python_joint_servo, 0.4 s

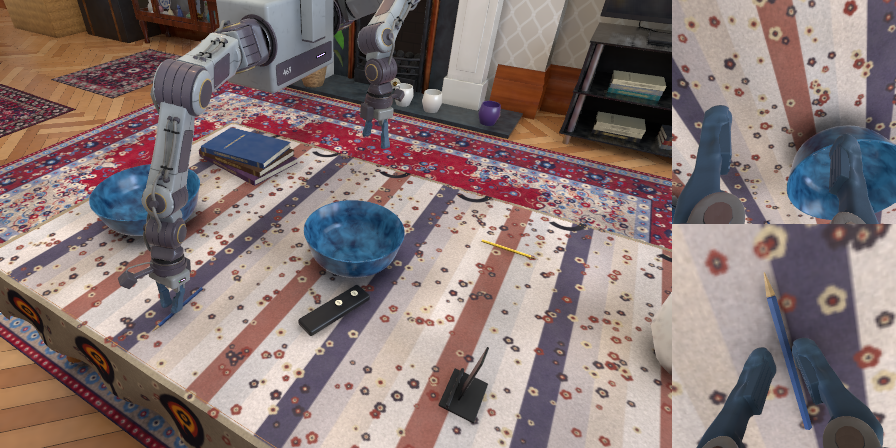R joints 108 67 -27 79 -6 -7 22, 133 -618 33, -1 -20 -98, -100 -1 1, 14. L joints 115 -5 65 102 57 -18 78, 310 -20 217, 1 -3 -100, 88 -48 2, 72. Torso joints 223. Base. Camera 766 -997 746, -40 68 -61, 86 51 1
right.servo_j([1.882, 1.176, -0.470, 1.386, -0.103, -0.118, 0.384])
right.gripper.move(0.014)
left.servo_j([2.011, -0.080, 1.133, 1.785, 0.995, -0.318, 1.366])
left.gripper.move(0.072)
torso.move(0.223)
base.move(0.000, 0.000, 0.000)

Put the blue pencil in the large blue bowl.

right.servo_j([1.683, 1.232, -0.256, 1.270, -0.096, -0.170, 0.359])
left.servo_j([2.010, -0.081, 1.132, 1.784, 0.995, -0.318, 1.365])
